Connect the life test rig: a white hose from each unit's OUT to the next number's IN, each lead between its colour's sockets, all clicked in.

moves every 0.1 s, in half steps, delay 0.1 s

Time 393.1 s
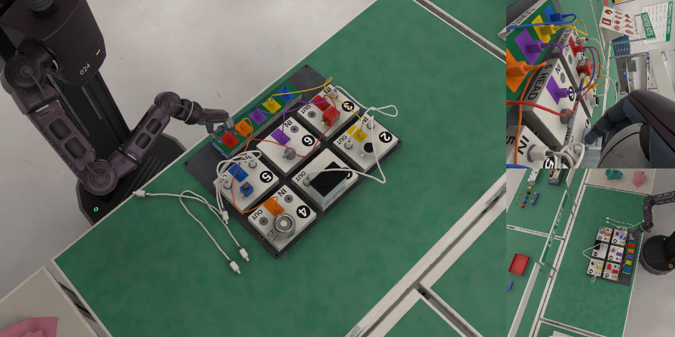C564 R461831440538581455588484546016t512519604i513560605m505536562r492534555l482533550e383810402

R412484419e386470427
R426500405502500499500e386456435
R449514392
R489528391
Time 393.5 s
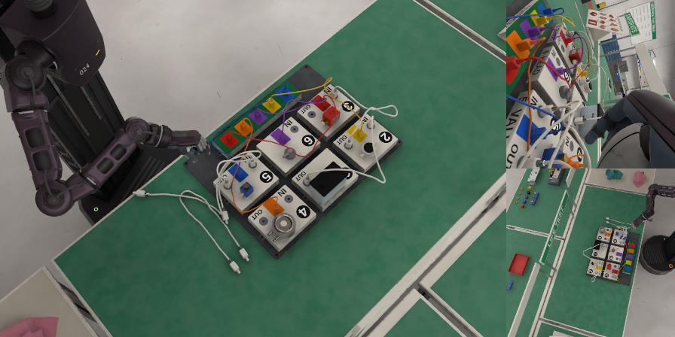C564 R445829421541583461587478545016t512520604i513560605m505536562r492534555l482533550e359804385

R526542396
R551558408
R557572423
R544578454
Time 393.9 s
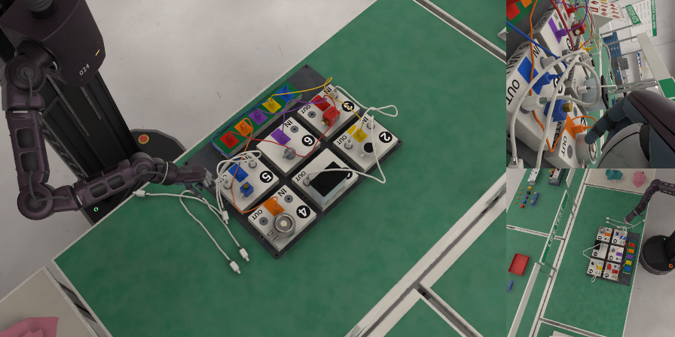C564 R453842398540583462587478544016t512520604i513560605m505536562r492534555l482533550e353800382

R527574482
R512548499
hold
hold
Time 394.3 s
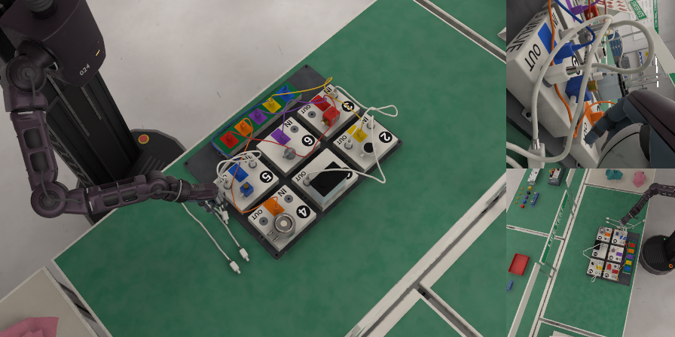C564 R456852395541583461587478544016t512520604i513560605m505536562r492534555l482533550e356804385

hold
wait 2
R502498503
hold
R501500504
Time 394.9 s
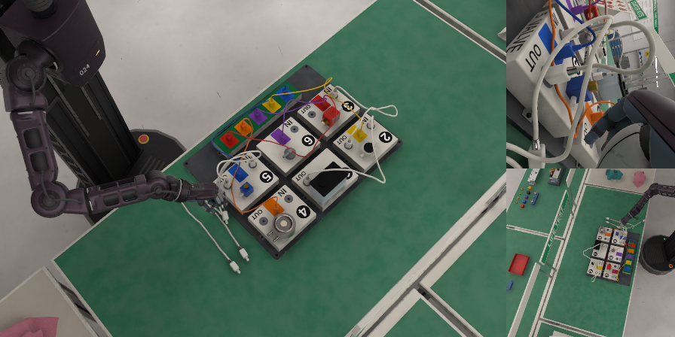C564 R456852395541583461587478544016t512520604i513560605m505536562r492534555l482533550e356805385

hold
hold
R504518499503508501500
R508538497504516502500
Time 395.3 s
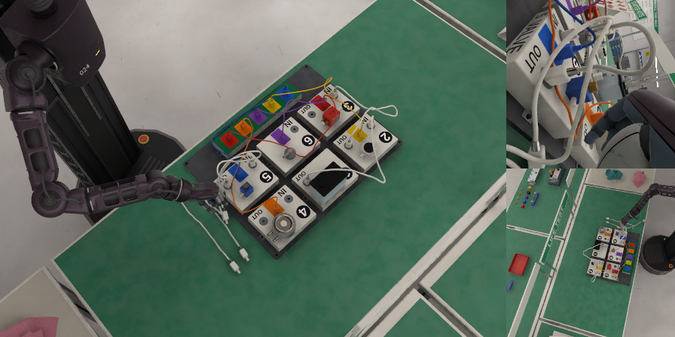C564 R456852396540583461587478544016t512520604i513560605m505536562r492534555l482533550e356805385

R511548498505518504500
R511546498505516504500
R506540498504510502500
R501528502
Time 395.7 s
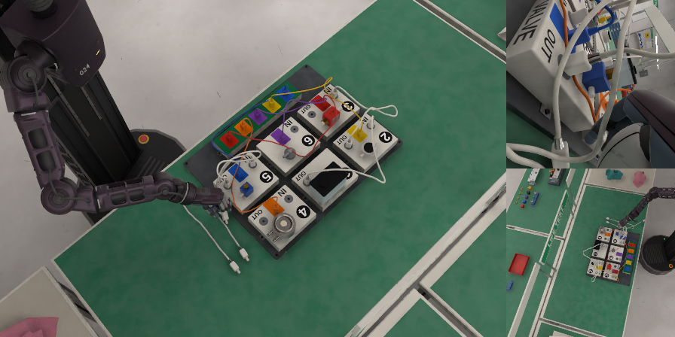C564 R458861395534585460592479533016t512520604i513560605m505536562r492534555l482533550e359811390

R499516503
R499508503
hold
hold
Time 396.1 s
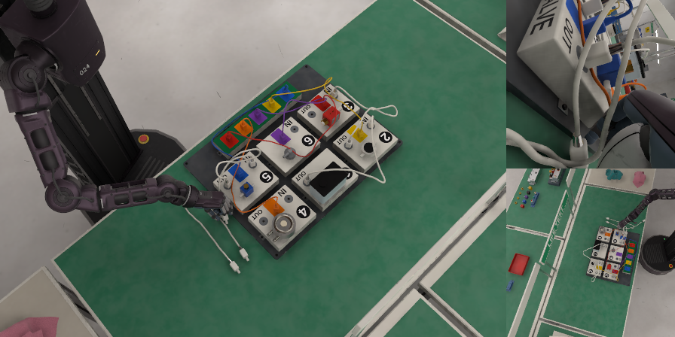C564 R458866395533586461593479532016t512520604i513560605m505536562r492534555l482533550e360814392

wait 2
Rt500504500i500496500
hold
Rt500504500i500496500
Rt500504500i500495500
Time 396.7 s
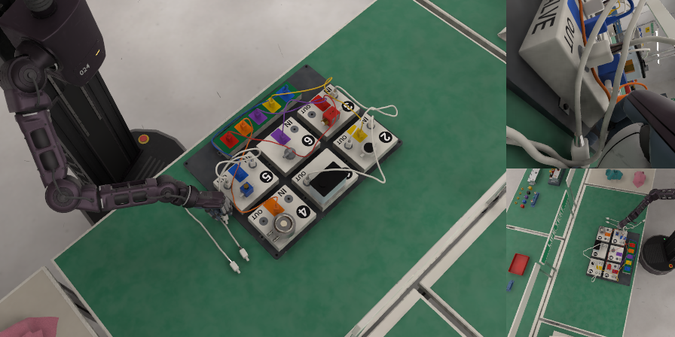C564 R458866395533586460593479532012t512522604i513558605m505536562r492534555l482533550e360814392

Rt500504500i500499500
Rt500505500i500501500
Rt500506500i500501500
Rt500506500
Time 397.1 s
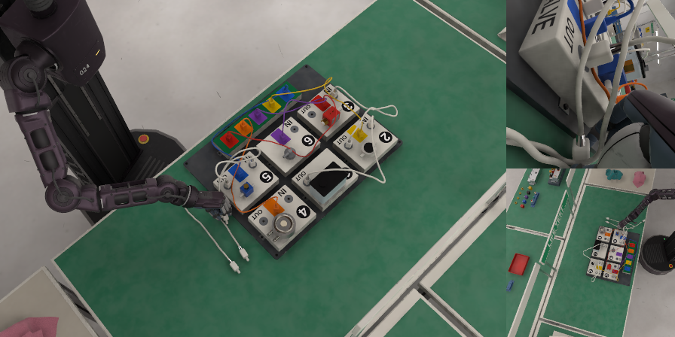C564 R458866395533586460593479532010t513524605i513558606m505536562r492534555l482533550e360814392

Rt500507500
Rt500507499
Rt500508499
Rt500509499
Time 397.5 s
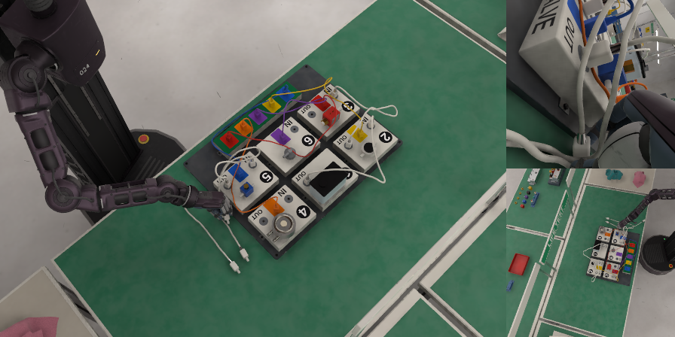C564 R458866395533586460593479532008t513528606i512559606m505537563r492534555l482533550e360814392

Rt500507499
Rt500508497i501491498m500500499
Rt501513496i502485497m500500497r500500498l500500498
Rt501517493i502481495
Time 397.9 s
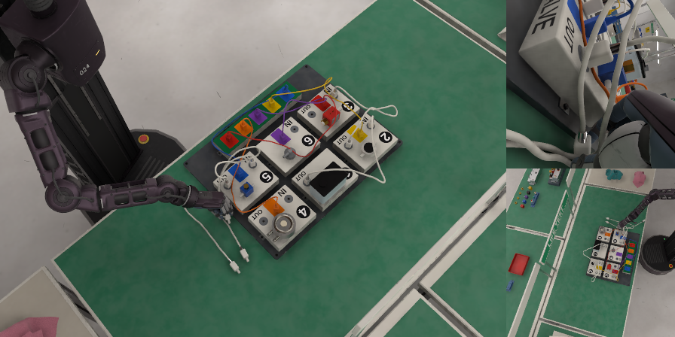C564 R458866395533586460593479532006t513530606i512561606m505537562r492534555l482533550e360814392

Rt501517494m500500497r500500497l501500498
Rm500500497l501500498
Rr500500498
Rm500500497r500500498l500500498
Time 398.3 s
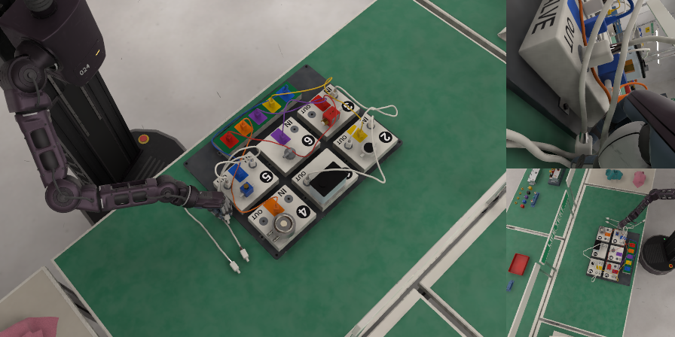C564 R458866395533586460593479532005t513530605i512559606m505537558r492534552l483533547e360814392

Rr500500498l500500498
Rm500500497r500500498
Rr500500498l500500498
Rm500500498r500500498
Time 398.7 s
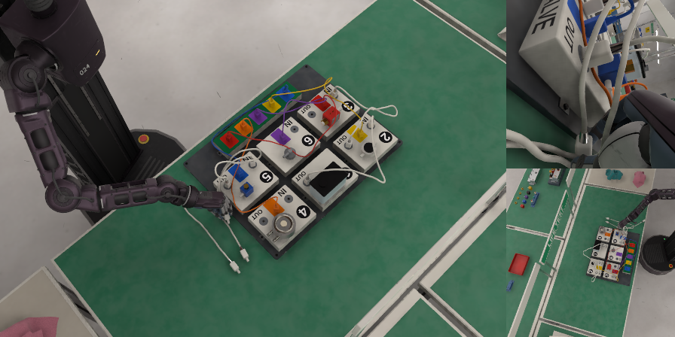C564 R458866395533586460593479532005t513530605i512559606m505537555r492533550l482533545e360814392

Rm500501498r500501498l500501498
hold
hold
Rr500501499l500501499
hold
hold
Rr499501499
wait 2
Rr500501500
hold
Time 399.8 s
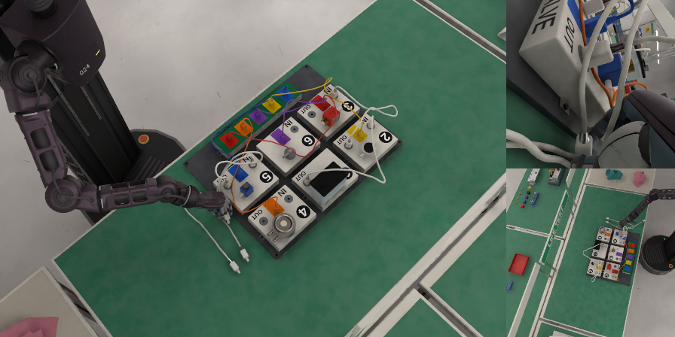C564 R458866395533586460593479532005t513530605i512559606m505538553r491536547l482535542e360814392

hold
hold
hold
hold
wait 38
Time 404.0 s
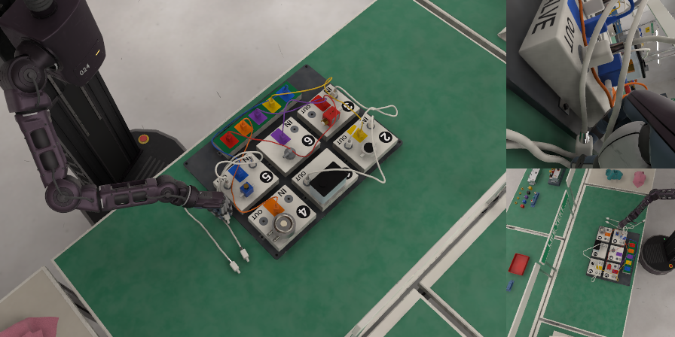C564 R458866395533586460593479532005t513530605i512559606m505538553r491536547l482535542e360814392

Rt501516494
Rt500509496i502488497m500499502r500500501l500500501
Rt499498498i501495499m500498506r500498506l501498505
Rt499491499i501500500m500500507r500499505l501497505
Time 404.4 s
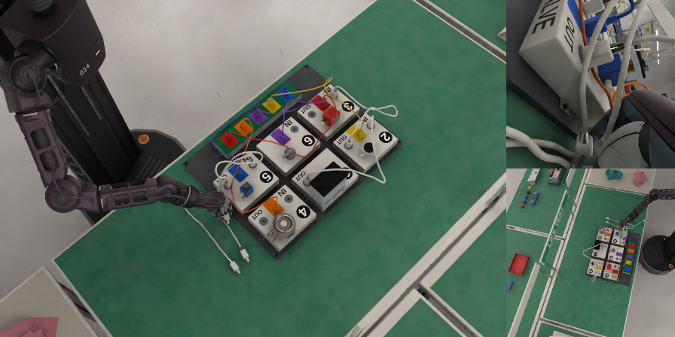C564 R458866395533586460593479532006t513529605i512558605m505537554r492536547l482535543e360814392

Rt499492499m500500507r500499504l501498506
Rt500493499i500501500m500500505
Rt500497500m500500505r500500502
hold
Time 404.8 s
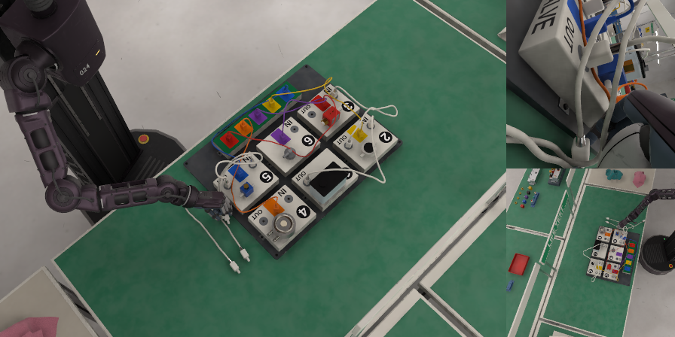C564 R458866395533586460593479532015t512519604i513559605m505536562r492535553l482532549e360814392

Rm500501503r500500502
hold
R501496502
R502484499r500499501
R502472496504500502500m499500500
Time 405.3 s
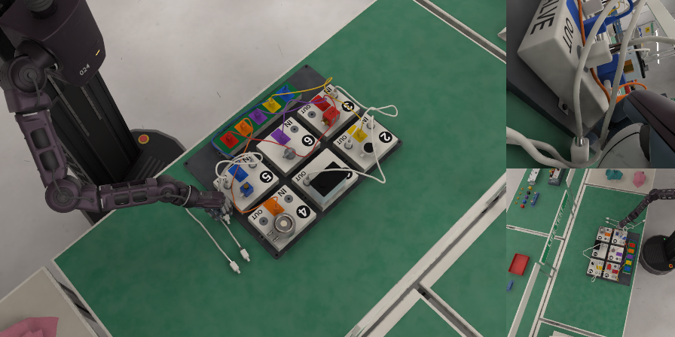C564 R459865394533586460593479531015t512520604i513559605m505537565r492534555l482533550e360813392

R504470495517498508500m499500499
R504474495529494511500m500500498
R504476492537494516500
R504476492538494518500
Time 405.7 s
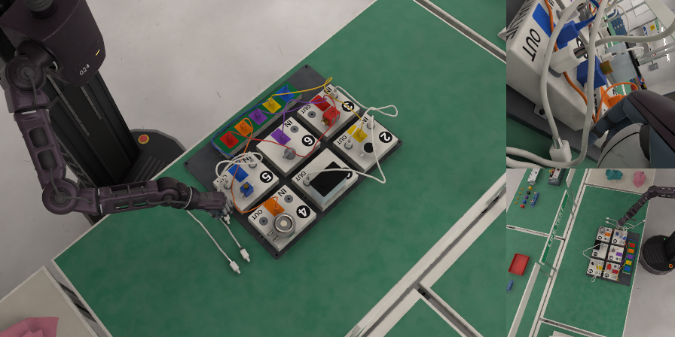C564 R459860394528592474593480531015t512520604i513558605m505537563r492534555l482533550e362806387

R506476494532494515500
R503480498525496512500e524458489
R501488502516498506500e511478495
R499496503
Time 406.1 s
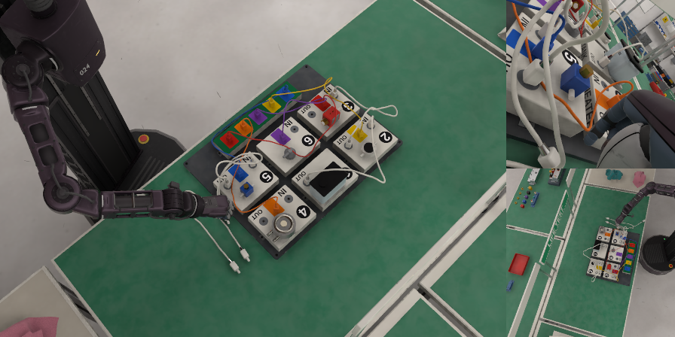C564 R460856392519598495594484530015t512520604i513558605m505537563r492534555l482533550e368794383

hold
hold
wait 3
R498498504
hold
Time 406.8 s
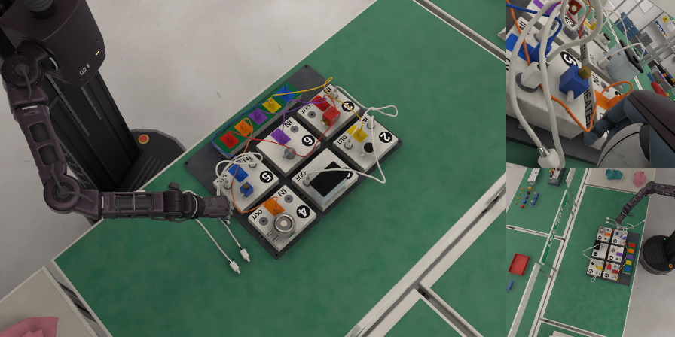C564 R460856392519598497594483530015t512520604i513558605m505537563r492534555l482533550e368793383

hold
hold
R486504514
R474512525
R459524521
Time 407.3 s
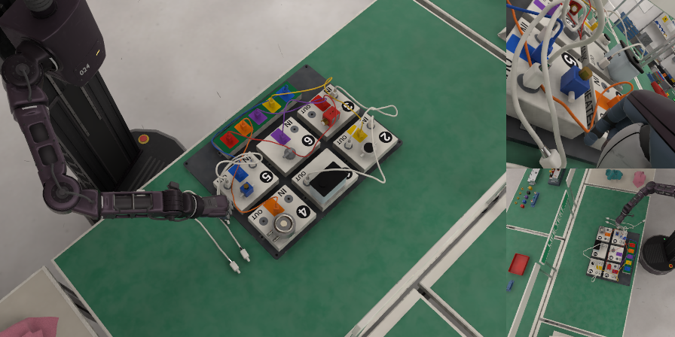C564 R459856393519598497594483530015t512520604i513558605m505537563r492534555l482533550e367793382

R448532509
R435526493
R428512483
R436504483
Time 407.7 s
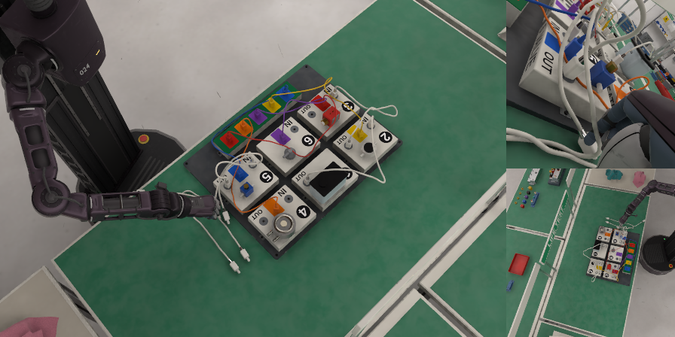C564 R448862395519598496594483530015t512520604i513558605m505537563r492534555l482533550e358795380

R452502486
R475502495
R494498502
R514494507
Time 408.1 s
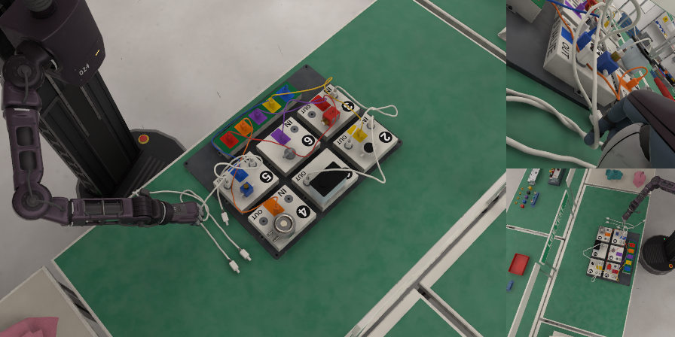C564 R438863391519598497594483530015t512520604i513559605m505537563r492534555l482533550e350793378

R531490510
R547484512497500499500
R557480510494498499500
R563478508493496497500
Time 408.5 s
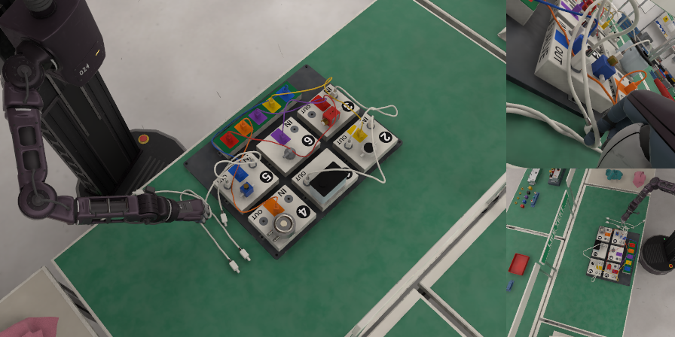C564 R443861393519598496594483530015t512520604i513559605m505537563r492534555l482533550e354794379

R562478506493496497500e552492509
R551480504495496496500
R538484503495496496500
R521490503
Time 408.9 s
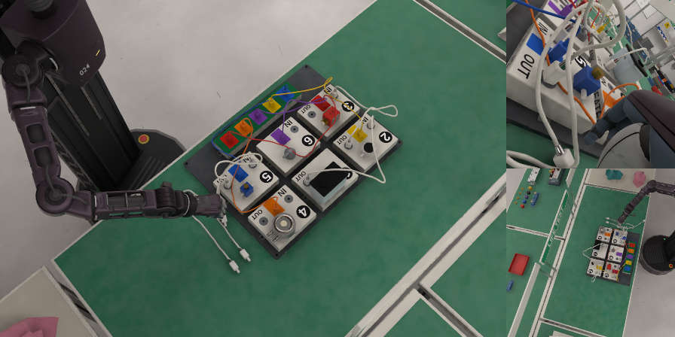C564 R456857394521598493593483534015t512520604i513559605m505537563r492534555l482533550e365793381

hold
hold
hold
R510500501497512499500
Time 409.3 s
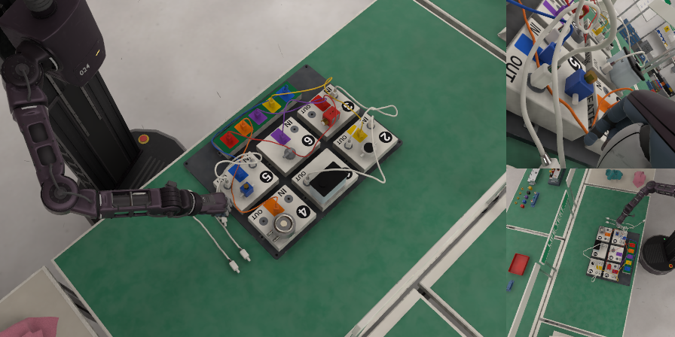C564 R459856394522597491592482535015t512520604i513559605m505537563r492534555l482533550e367793382

R522502500497520499500
R521510503499516498500
R515518504
R504522507
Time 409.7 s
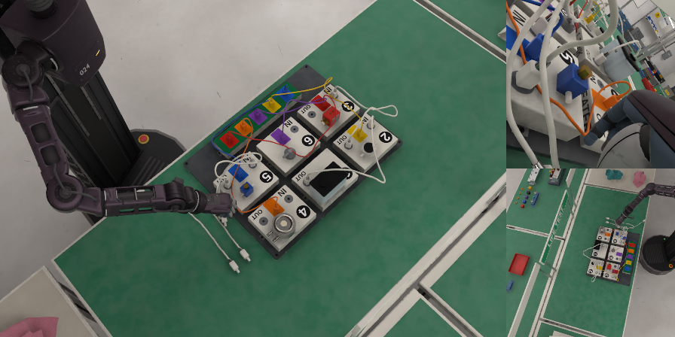C564 R463858394521597488595482526015t512520604i513559605m505537563r492534555l482533550e370796384

R499522506
R496516505
R492510503
R486504500
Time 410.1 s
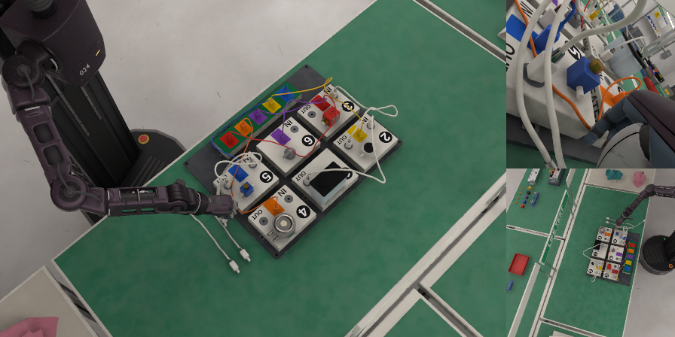C564 R462861394522597488595482526015t512520604i513559605m505537563r492534555l482533550e370798385

R480500499499500503500t501500500
R478502500497500509500
R483504500495498518500
R492510503494496523500
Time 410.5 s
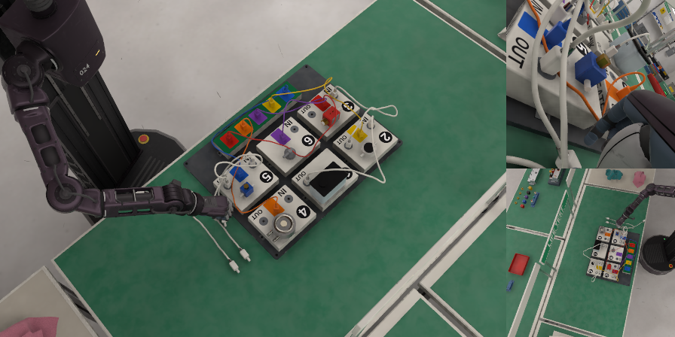C564 R458862393515598486596489526015t513520604i513558605m505537563r492534555l482533550e368797384

R499514506493496522500
R503516505495498513500
R504512502
R501506502
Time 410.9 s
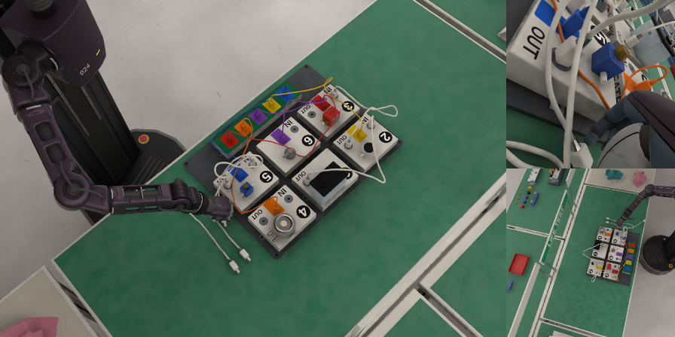C564 R458865394505598483596500528015t513520604i513558605m505537563r492534555l482533550e373796386

hold
R498502501
hold
hold
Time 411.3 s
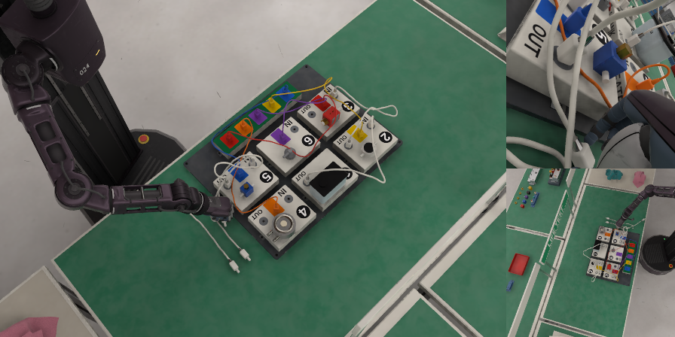C564 R458866394505598483596500528015t513520604i513558605m505537563r492534555l482533550e373796386

hold
hold
hold
Rt500504500i500495500
hold
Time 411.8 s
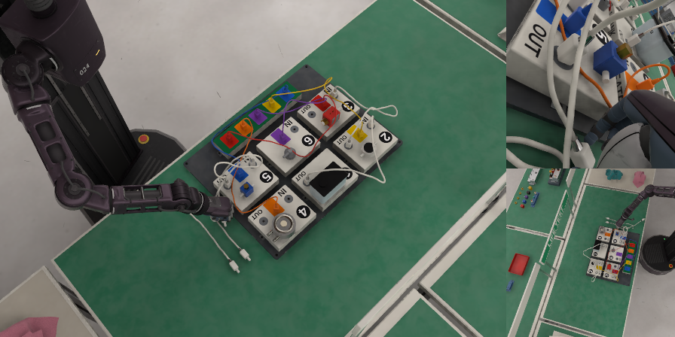C564 R458866394505598483596500528015t513520604i513558605m505537563r492534555l482533550e373796386

Rt500504500i500495500
Rt500504500i500494500
Rt500503500i501495500
Rt500503500i501494500
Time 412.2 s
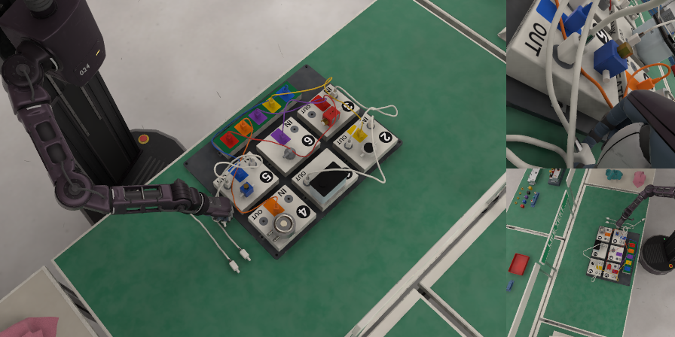C564 R458866393505598483596500528007t513525604i513552606m505537563r492534555l482533550e373796386

Rt500502500i501496499
Rt500508498i501491497m500500498r500500499l500500499
Rt501513496i502486495m500500497r500500497l500500498
Rt501515496i502485495
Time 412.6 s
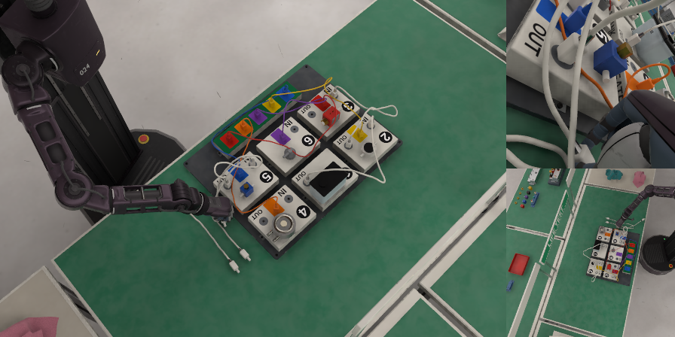C564 R458866394505598483596500528005t513526604i513550606m505537561r492534554l482533549e373796386

Rm500500497l501500498
Rm500500497r500500498l501501498
Rr500500498
Rm500500497r500500498l500500498
hold
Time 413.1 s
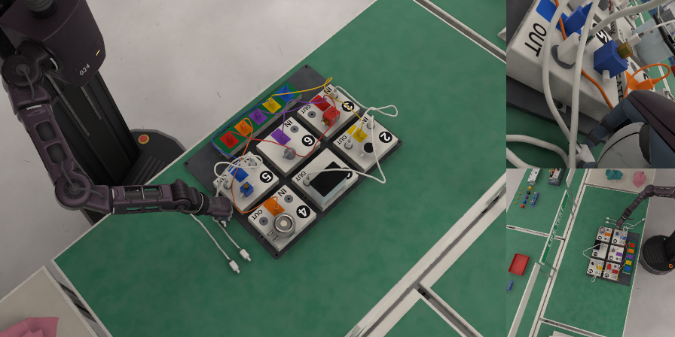C564 R458866394505598483596500528005t512526605i513549606m505537557r492534551l483533546e373796386

R499496498497500499500i503485494m500500498r500500498l500500498
R494492487489500498500m500500498r500500498
R489490473479498495500
R483496461471498493500m500500498r500501498l500501499
R484504458467498491500
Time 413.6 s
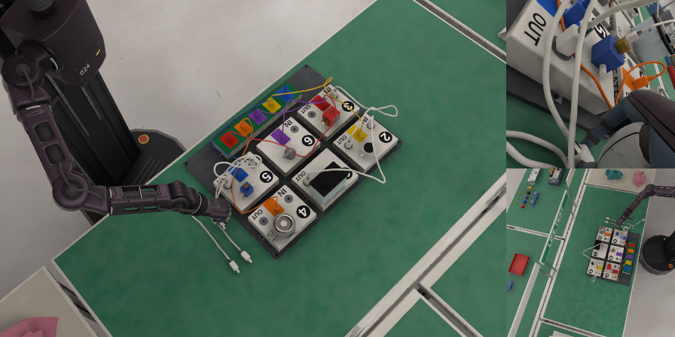C564 R457865389508596473596500529005t513526605i515549606m505537555r492534549l482533544e370796385

R489508473473498492500
R496510491481498493500
R498510501491500497500
R498512504492500498500
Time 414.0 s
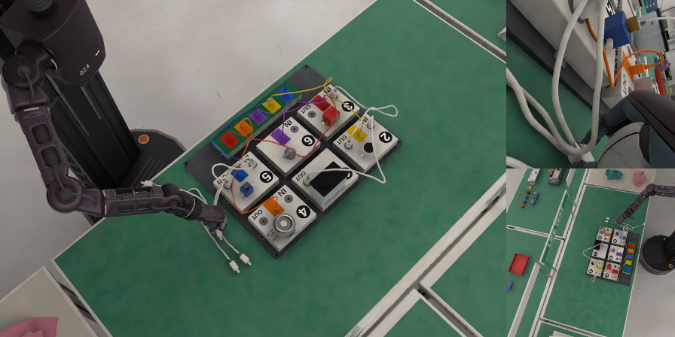C564 R455866383513590458595500530004t513526605i515549606m506537554r492535548l482534543e367799385

R498510504483500497500
R496508505474500493500
R497504507470500491500
R499504506469500490500
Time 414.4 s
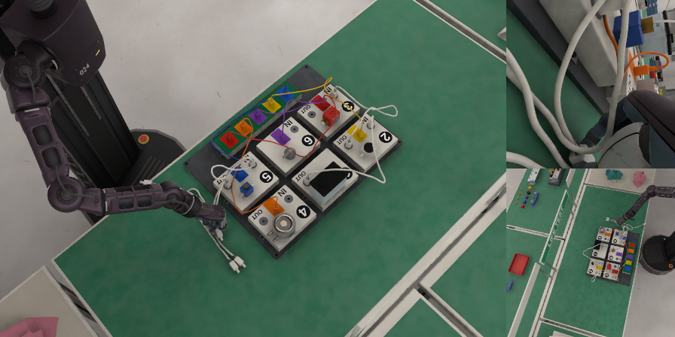C564 R455867383516584448595500530004t511526605i515549606m506537553r492535548l482534543e366803387

R499504506469500490500
R499504506473500492500e497522514
hold
hold
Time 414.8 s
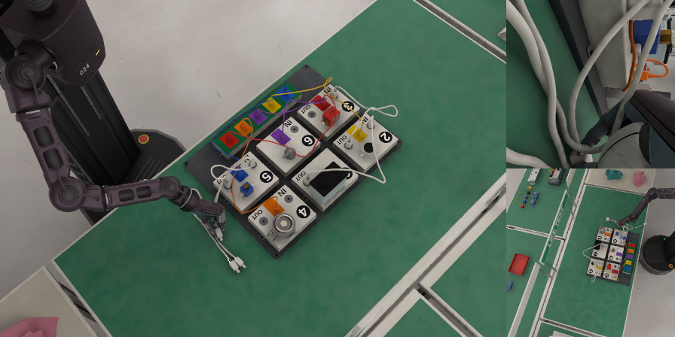C564 R455867384522570432595500530004t511526605i515549606m505537553r492535548l482534543e364809390

R501502502498500501500
hold
hold
R506496491504500502500
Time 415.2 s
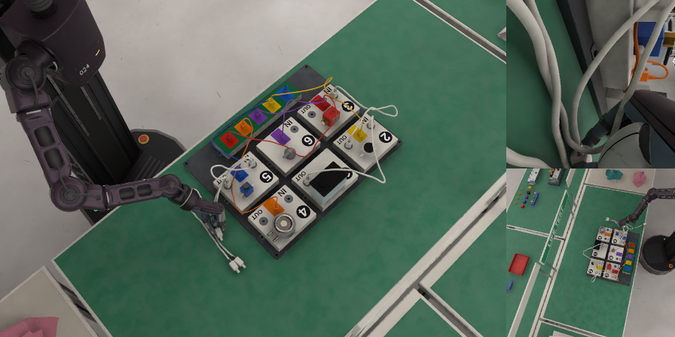C564 R455867384522568430595500530004t511526605i515549606m505537553r492535548l482534543e364810390

R515490480509500503500
R532482483515498504500
R545472496522494507500
R548458514531492510500
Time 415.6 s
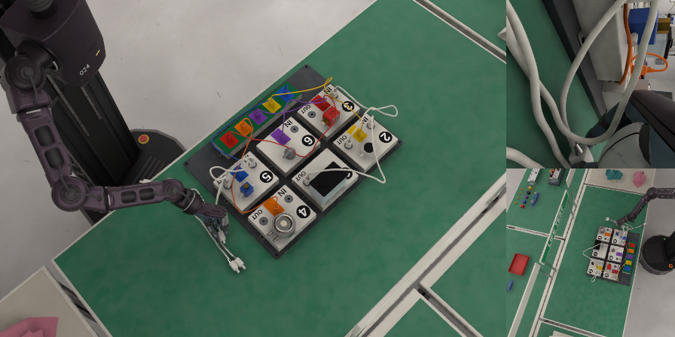C564 R458866381520573435595500530004t511526605i515549606m505537553r492535548l482534543e367806389

R544444526538492513500
R533440528544492516500
R520440523548496518500
R511438519551498519500
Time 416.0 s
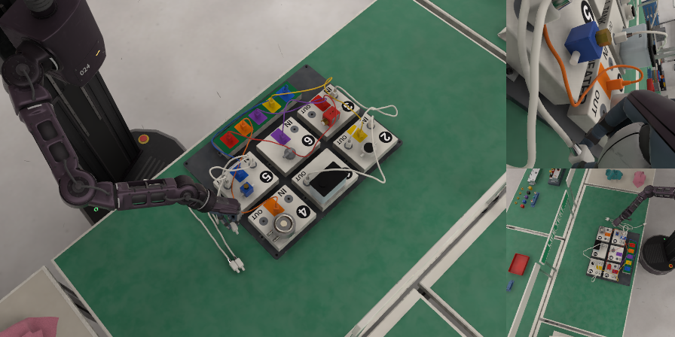C564 R467856385516589457593501536004t511526605i515549606m505537553r492535548l482534543e377794387

R506436520553498517500
R502436525553500517500
R500434529553504517500
R497434528551506519500
